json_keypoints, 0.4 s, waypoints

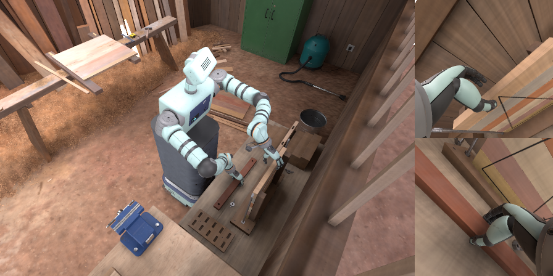R 447 -68 15, 0 0 -100, 100 2 0, 34, tips 15 15 106, 18 62 106, 3 61 107. L 601 -74 361, 9 -1 -100, -99 -5 -9, 45, tips 12 -14 104, 18 -71 105, 3 -72 105. Base. Camera 710 -736 1286, -38 51 -77, 80 60 0
{"right": {"points": [447.5, -67.9, 134.9, 420.1, -68.5, 14.9, 474.3, -67.6, 14.8], "thumb": [15.1, 15.0, 106.1], "index": [17.7, 62.1, 106.1], "middle": [3.1, 61.5, 107.3]}, "left": {"points": [590.3, -73.1, 480.7, 569.0, -75.9, 358.3, 633.8, -72.5, 364.3], "thumb": [12.4, -13.6, 103.8], "index": [18.0, -71.1, 104.9], "middle": [3.1, -71.6, 104.9]}, "base": [0.0, 0.0, 0.000]}

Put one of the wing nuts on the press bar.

{"right": {"points": [447.7, -67.4, 148.2, 427.6, -67.8, 28.2, 467.5, -67.4, 28.2], "thumb": [15.6, 40.5, 100.5], "index": [18.0, 51.4, 104.1], "middle": [3.6, 49.8, 104.1]}, "left": {"points": [550.1, -13.1, 483.4, 530.9, -15.7, 361.1, 591.4, -12.5, 366.7], "thumb": [12.4, -12.7, 104.4], "index": [18.0, -65.8, 104.9], "middle": [3.1, -66.2, 104.9]}}
